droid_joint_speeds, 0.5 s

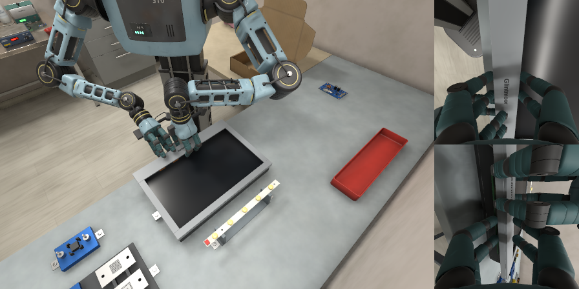R joints 28 38 -84 118 -24 -36 65, 383 59 57, 61 68 -42, 28 31 91, 23, tips 19 -21 131, 19 18 130, -19 18 130, -19 -21 131. L joints 42 42 -67 123 56 -97 -60, 345 118 57, -2 -1 -100, 66 75 -2, 37, tips 19 26 131, 19 -26 131, -19 -27 131, -19 26 131. Torso joints 739. Base. Camera 814 309 645, -63 -12 -76, -14 99 -3

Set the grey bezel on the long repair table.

[-0.14, 0.19, 0.03, 0.15, -0.16, 0.04, 0.06, 0.65, 0.000, -0.012, 0.000, 0.000, 0.018, 0.000, 0.000, 0.018, 0.000, 0.000, -0.015, 0.001, 0.03, -0.04, -0.04, 0.04, -0.08, -0.08, 0.07, 0.81, 0.000, 0.000, 0.000, 0.000, 0.000, 0.000, 0.000, 0.000, 0.000, 0.000, 0.000, 0.000, 0.000, 0.000, 0.000, 0.000]
